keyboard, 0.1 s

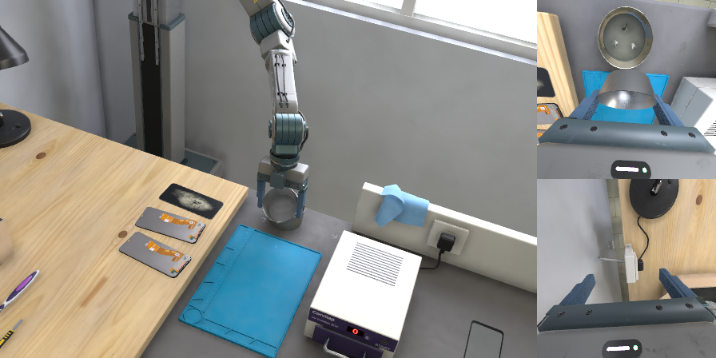R -831 776 1238, 0 100 0, 93 0 -37, 110. L 121 988 1054, 3 98 -17, 92 -9 -37, 88. Camera 1060, 6 65 76, 100 -9 0

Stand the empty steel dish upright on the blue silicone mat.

L> a3 f3 s9 k4 q5 j1 x10
